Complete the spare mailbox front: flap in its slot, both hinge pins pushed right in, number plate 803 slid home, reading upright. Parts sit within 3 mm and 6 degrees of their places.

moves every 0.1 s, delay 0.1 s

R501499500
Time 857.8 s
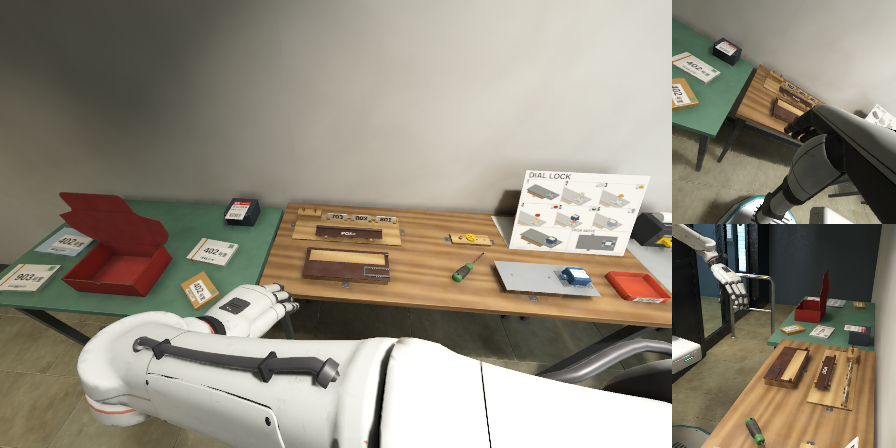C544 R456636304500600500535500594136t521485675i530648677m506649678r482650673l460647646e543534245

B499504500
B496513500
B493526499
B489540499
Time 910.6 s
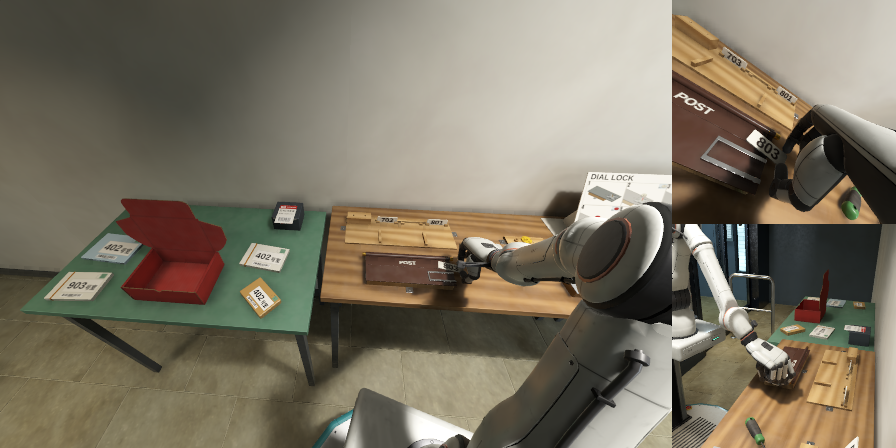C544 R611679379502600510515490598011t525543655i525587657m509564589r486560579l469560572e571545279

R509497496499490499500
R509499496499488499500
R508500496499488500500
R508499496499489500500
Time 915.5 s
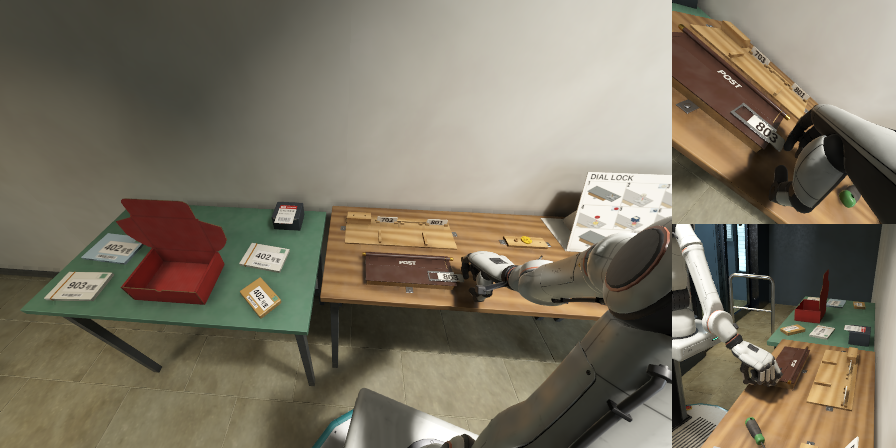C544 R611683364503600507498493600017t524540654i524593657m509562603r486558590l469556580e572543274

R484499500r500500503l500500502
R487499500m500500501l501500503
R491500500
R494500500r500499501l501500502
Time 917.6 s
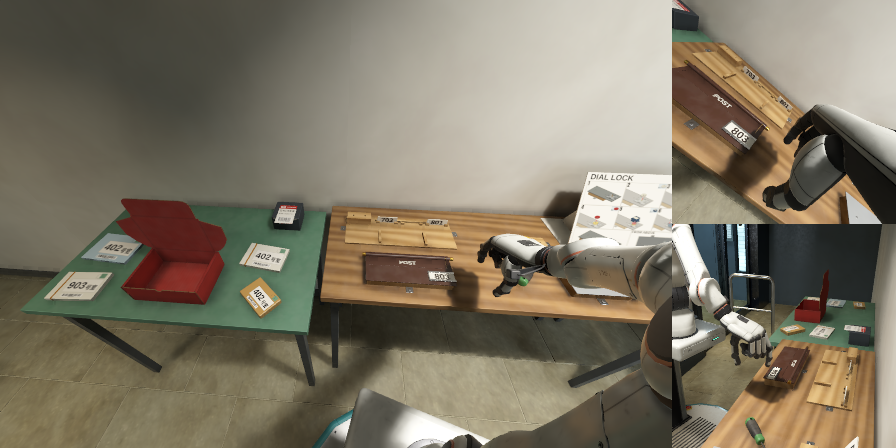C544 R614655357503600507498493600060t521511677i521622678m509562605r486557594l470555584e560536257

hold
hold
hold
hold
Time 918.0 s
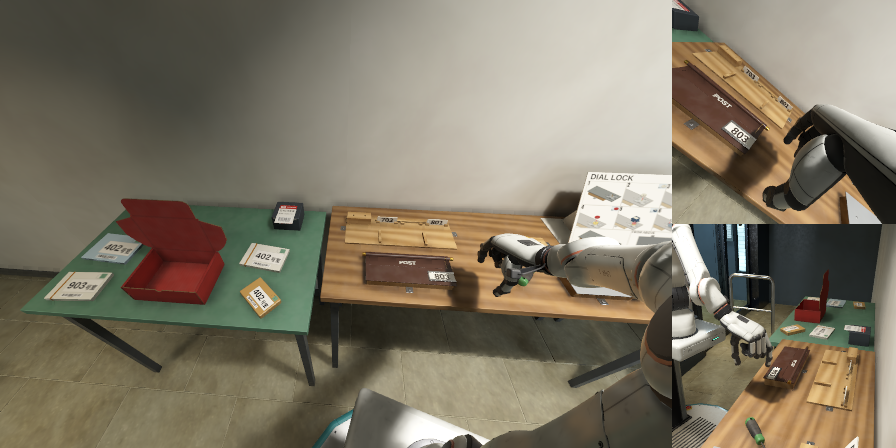C544 R614655357503600507498493600060t521511677i521622678m509562605r486557594l470555584e560536257

hold
hold
hold
hold
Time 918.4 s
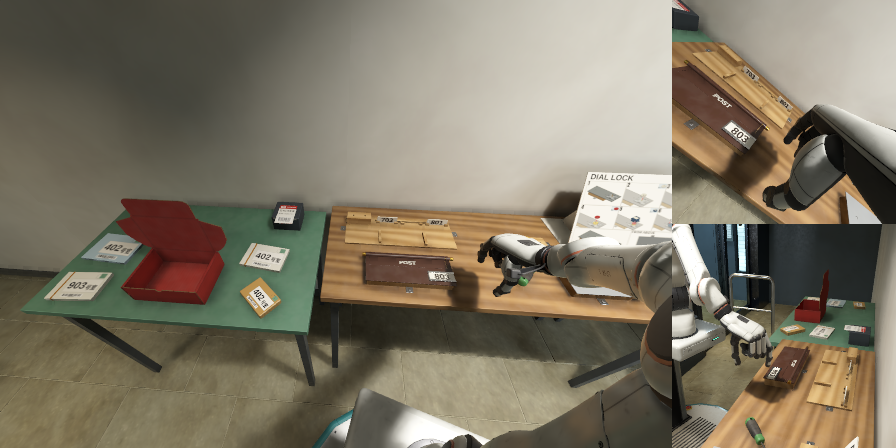C544 R614655357503600507498493600060t521511677i521622678m509562605r486557594l470555584e560536257

done
